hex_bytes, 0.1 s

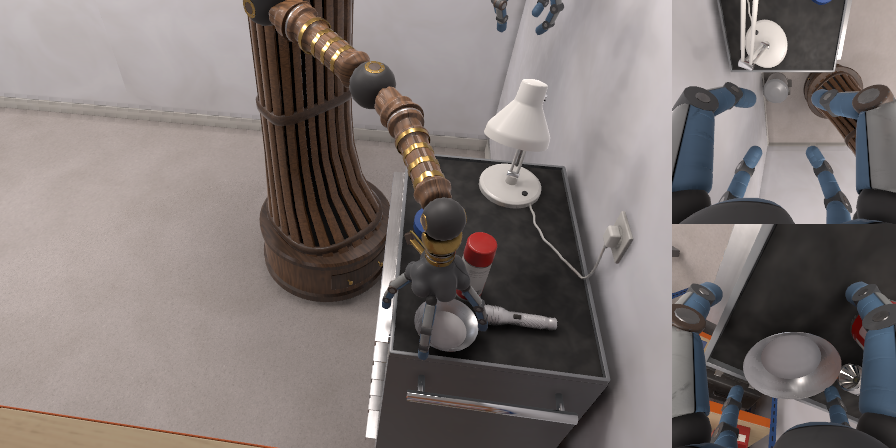R 215 1016 659, 5 99 -10, 94 -8 -32, 195, tips 0 -108 179, 108 0 179, 0 108 179, -108 0 179. L 433 599 1212, 0 100 0, -80 0 -59, 101, tips 0 60 179, 60 0 179, 0 -60 179, -61 0 179. Camera 2005, 0 74 68, 100 0 0

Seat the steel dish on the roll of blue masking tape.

8047D57FA8138158011838008248017D880080280082B8018288008028008008008008008007A1800800800800800800800800800800800800
